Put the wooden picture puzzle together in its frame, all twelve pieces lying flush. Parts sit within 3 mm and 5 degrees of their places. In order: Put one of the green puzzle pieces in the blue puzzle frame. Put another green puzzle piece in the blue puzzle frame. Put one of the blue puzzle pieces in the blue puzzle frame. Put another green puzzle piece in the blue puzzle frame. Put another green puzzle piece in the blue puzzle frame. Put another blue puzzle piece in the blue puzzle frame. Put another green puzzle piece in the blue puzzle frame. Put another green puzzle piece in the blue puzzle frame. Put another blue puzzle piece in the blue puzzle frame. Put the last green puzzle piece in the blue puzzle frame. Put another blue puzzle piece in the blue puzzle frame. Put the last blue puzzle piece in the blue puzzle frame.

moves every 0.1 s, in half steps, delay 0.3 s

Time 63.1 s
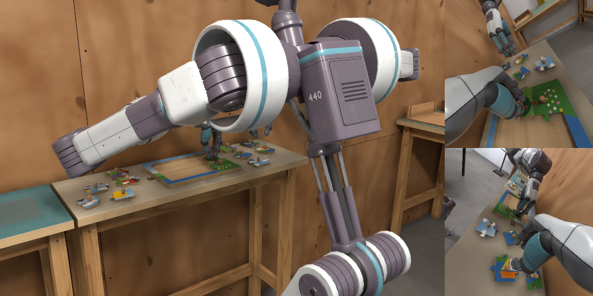C517 R539612663497600498409496460034t521531654i534585655m509585654e660541626 L487622627501600504436504424001t522453653i534432655m509432654e404582514

L498506499
hold
L500500500
hold
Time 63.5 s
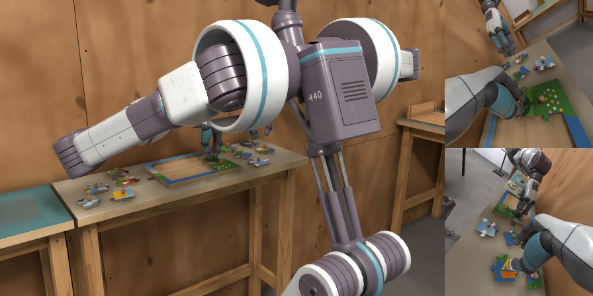C517 R539612663497600498409496460034t521531654i534585655m509585654e660541626 L487622627501600504436504424001t522453653i534432655m509432654e404583514

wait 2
L500502500
L501506503
L501508503500498500500
L502506501
L500504500
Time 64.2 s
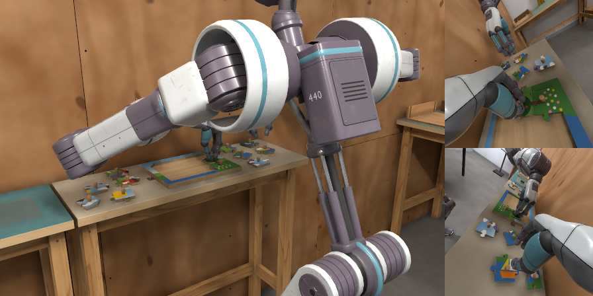C517 R539612663497600498409496460034t521531654i534585655m509585654e660541626 L487623627501600504436504424001t522453653i534432655m509432654e404583514

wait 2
Lt500496499i500502499m500501499
Lt500504500i500494500m500494500
Lt500513500i501485501m500488500
Lt500516501i501485501m500488500
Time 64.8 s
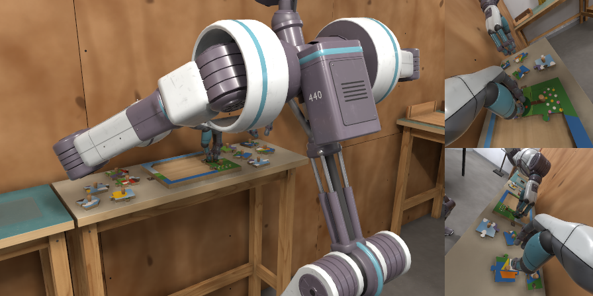C517 R539612663497600498409496460034t521531654i534585655m509585654e660541626 L487624627501600504436504423001t521453653i534432655m509432654e405584514

Lt500516500i500490500m500488500
Lt500513500m500493500
Lt500510500
hold
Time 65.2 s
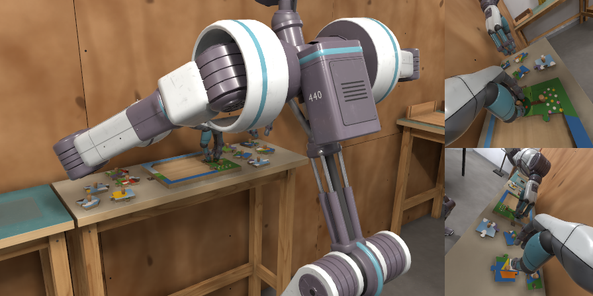C517 R539612663497600498409496460034t521531654i534585655m509585654e660541626 L487624628501600504436504423021t521461653i535419655m509422654e405584514

Lt500500501
Lt500496500
Lt500495500i499500500
Li499501500m500501500
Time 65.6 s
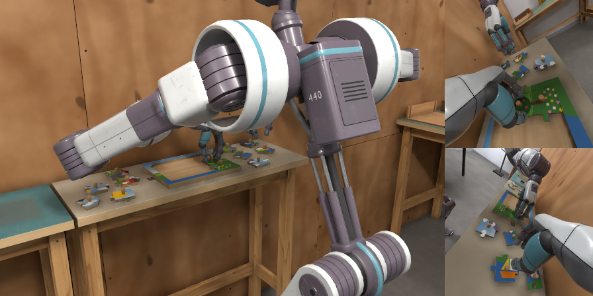C517 R539612663497600498409496460034t521531654i534585655m509585654e660541626 L487624627501600504436504423039t521474653i534415655m509415654e405584514

L500496500t500495499i499503499m500503499
L500490500
R492502494 L500478500t500500501i501499500m500499500
R478502485 L502466501t500501501m500498501
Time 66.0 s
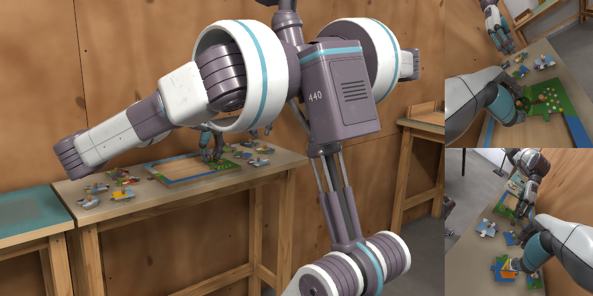C517 R539612663497600498409496460034t521531654i534585655m509585654e660541626 L487624627501600504436504423035t521470653i533415655m509415654e405584514

R457504471 L496458495
R433504453 L487456487i500499500
R425508447 L463466465500498500500e470474465
R433512453e463510523 L437484436498496499500e458476423
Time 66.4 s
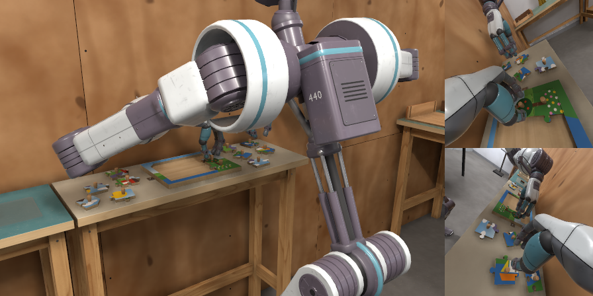C517 R537612662497600498409496460034t521531654i534585655m509585654e659541627 L487620627501600504436504423033t521469654i534416654m509416654e404582515

R454520469 L417498413498494499500e454478389
R475528483 L411500404498494499500
R496530495 L411500404498494499500
R503516499 L412500405498496499500
